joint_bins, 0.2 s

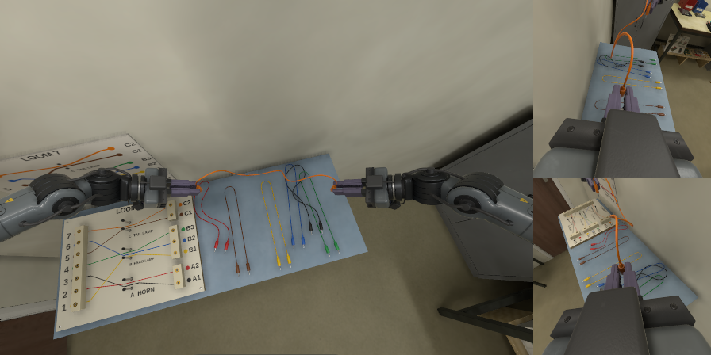R joints 77 77 -108 115 -19 27 50, 413 -203 273, 15 85 -50, 99 -17 0, 10. L joints 86 76 -119 115 -16 28 52, 412 200 271, 15 -85 -50, -98 -18 0, 10. Torso joints 573. Base. Head 0 69. Camera 216 -1 861, 36 0 -93, 0 -100 0

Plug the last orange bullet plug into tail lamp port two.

128 128 128 128 128 128 128 0 128 128 128 128 128 128 128 0 128 125 145 131 128 128
